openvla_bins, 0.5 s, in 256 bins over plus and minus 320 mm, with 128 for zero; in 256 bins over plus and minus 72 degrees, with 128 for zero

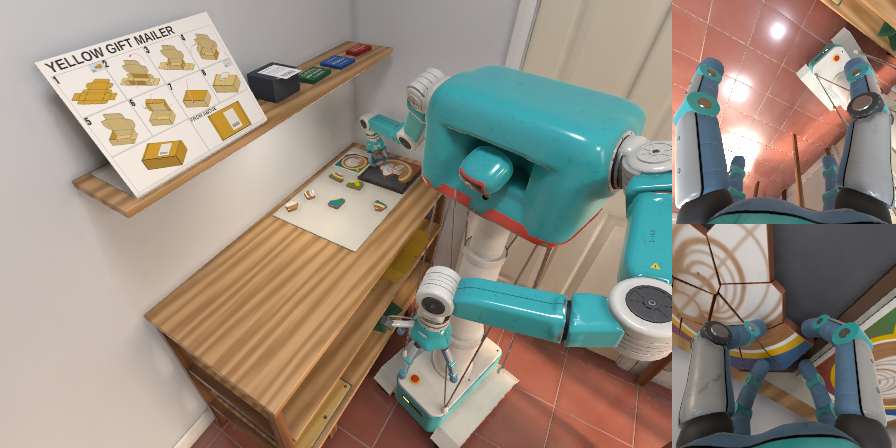R 198 -291 1729, 25 70 67, -67 -37 64, 48, tips 0 -30 123, 30 0 123, 0 31 124, -31 0 123. L 194 279 810, 5 75 66, -63 -49 60, 126, tips 0 73 123, 73 0 123, 0 -73 123, -73 0 123. Base. Camera 1797, -5 -75 -66

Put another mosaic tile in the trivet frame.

117 127 116 128 129 131 119 128 125 128 131 128 128 128 130 128 126 128 128 128 128 128 128 128 128 255 128 128 128 128 128 128 128 128 128 128 128 128 128 128 128
